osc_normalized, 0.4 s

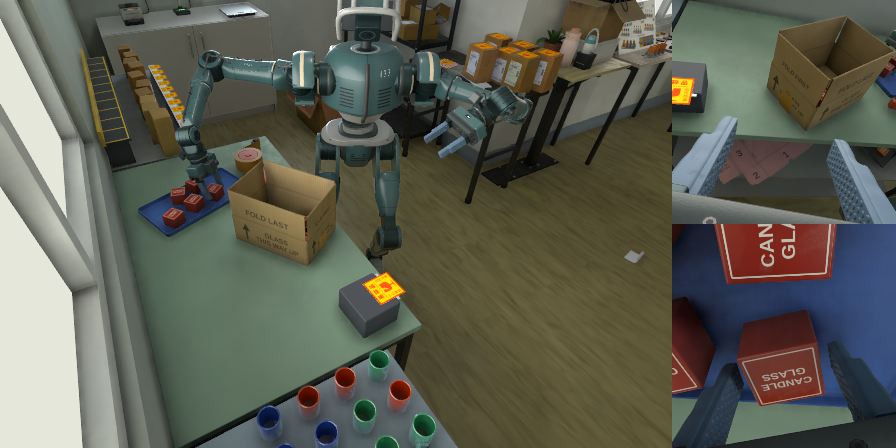R 299 -530 36, 9 24 -97, -94 34 0, 66. L 486 165 328, 26 -83 -49, -95 -31 1, 70. Base. Camera 1434 -133 880, -75 2 -66, 2 100 1

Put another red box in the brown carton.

[0.000, -0.001, -0.004, 0.000, 0.000, 0.000, 0.18, 0.000, 0.000, 0.000, 0.000, 0.000, 0.000, -0.27, 0.000, 0.000, 0.000]
